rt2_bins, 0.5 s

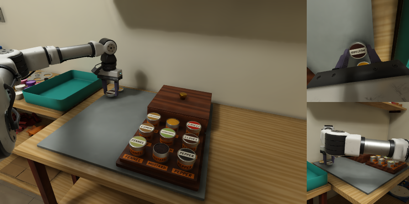R 817 82 903, 0 -1 -100, -1 100 -1, 52. Base. Camera 104 -367 1302, 84 26 -48, 32 -94 5

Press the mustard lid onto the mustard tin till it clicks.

0 72 67 167 128 128 128 175 128 128 128
